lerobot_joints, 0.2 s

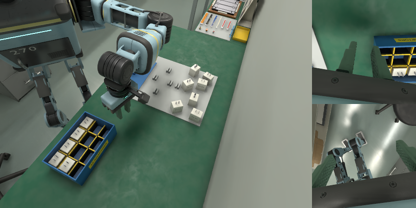R joints 153 75 -75 140 -51 109 -91, 280 -298 258, 0 0 -100, -26 -97 0, 110. L joints 124 42 -80 96 -89 100 78, 550 226 138, 0 0 -100, 41 -91 0, 27. Torso joints 310. Base. Camera 908 152 682, -51 29 -81, 43 90 5
{"right_j1.pos": 152.5, "right_j2.pos": 74.6, "right_j3.pos": -75.5, "right_j4.pos": 140.5, "right_j5.pos": -50.6, "right_j6.pos": 109.0, "right_j7.pos": -91.3, "right_grip.pos": 100, "left_j1.pos": 123.9, "left_j2.pos": 42.0, "left_j3.pos": -80.2, "left_j4.pos": 95.6, "left_j5.pos": -88.5, "left_j6.pos": 100.1, "left_j7.pos": 77.9, "left_grip.pos": 25, "t1.pos": 309.8, "forward.pos": 0.0, "left.pos": 0.0, "turn_left.pos": 0.0}

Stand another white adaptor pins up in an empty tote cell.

{"right_j1.pos": 152.5, "right_j2.pos": 74.6, "right_j3.pos": -75.5, "right_j4.pos": 140.5, "right_j5.pos": -50.6, "right_j6.pos": 109.1, "right_j7.pos": -91.2, "right_grip.pos": 100, "left_j1.pos": 123.2, "left_j2.pos": 50.0, "left_j3.pos": -79.3, "left_j4.pos": 99.3, "left_j5.pos": -88.5, "left_j6.pos": 100.9, "left_j7.pos": 70.1, "left_grip.pos": 25, "t1.pos": 309.8, "forward.pos": 0.0, "left.pos": 0.0, "turn_left.pos": 0.0}
